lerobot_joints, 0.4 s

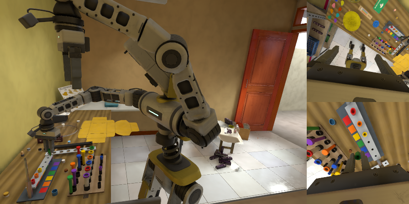R joints 87 57 -101 74 93 -76 -35, 500 -397 159, 0 1 -100, 79 -62 -1, 18. L joints 150 0 -137 44 -21 111 -149, 440 77 611, 0 0 -100, 0 -100 0, 110. Torso joints 462. Base. Camera 515 575 693, -55 -79 -27, -83 55 7
{"right_j1.pos": 86.8, "right_j2.pos": 57.3, "right_j3.pos": -100.8, "right_j4.pos": 74.2, "right_j5.pos": 92.7, "right_j6.pos": -76.5, "right_j7.pos": -35.3, "right_grip.pos": 16, "left_j1.pos": 150.1, "left_j2.pos": -0.5, "left_j3.pos": -137.2, "left_j4.pos": 44.3, "left_j5.pos": -21.1, "left_j6.pos": 111.1, "left_j7.pos": -148.9, "left_grip.pos": 100, "t1.pos": 462.3, "forward.pos": 0.0, "left.pos": 0.0, "turn_left.pos": 0.0}

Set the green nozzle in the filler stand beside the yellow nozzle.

{"right_j1.pos": 79.9, "right_j2.pos": 46.7, "right_j3.pos": -101.1, "right_j4.pos": 50.5, "right_j5.pos": 96.8, "right_j6.pos": -71.1, "right_j7.pos": -48.7, "right_grip.pos": 11, "left_j1.pos": 150.1, "left_j2.pos": -0.4, "left_j3.pos": -137.2, "left_j4.pos": 44.4, "left_j5.pos": -21.0, "left_j6.pos": 111.1, "left_j7.pos": -148.9, "left_grip.pos": 100, "t1.pos": 462.2, "forward.pos": -0.2, "left.pos": 0.0, "turn_left.pos": 0.0}
